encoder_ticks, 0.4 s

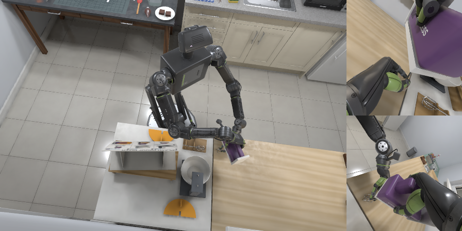R joints 62 10 -40 79 56 -83 -34, 584 -7 1017, 21 -7 -97, 27 96 -1, 69, tips 17 3 124, 21 88 126, 5 88 125, -12 88 122, -28 85 109. L joints 37 21 -46 74 78 -39 38, 555 -16 864, -20 -87 -45, -97 10 22, 0, tips 18 -38 124, 16 -55 125, 7 -45 63, -10 -43 56, -22 -41 51. Torso joints 452. Base. Camera 698 -662 2295, -34 32 -89, 57 82 8
2752,2167,1591,2942,2690,1101,1666,69,17,3,124,21,88,126,5,88,125,-12,88,122,-28,85,109,2473,2291,1522,2892,2941,1600,2476,0,18,-38,124,16,-55,125,7,-45,63,-10,-43,56,-22,-41,51,452,0,0,2048

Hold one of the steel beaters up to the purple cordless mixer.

2752,2167,1590,2946,2688,1100,1669,55,17,55,112,20,59,122,5,72,123,-12,81,121,-28,84,109,2473,2291,1522,2893,2941,1600,2476,0,20,-65,112,22,-30,112,7,-45,63,-11,-43,56,-22,-41,51,452,0,0,2048
